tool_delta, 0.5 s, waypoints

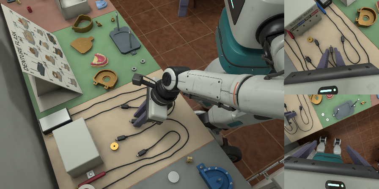R 119 459 666, 0 100 0, 6 0 100, 128. L -29 694 347, -42 91 2, 5 0 100, 24. Camera 1501, -2 84 54, 100 2 0

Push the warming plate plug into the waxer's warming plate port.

R500500500500500500500 L501500507500500501476
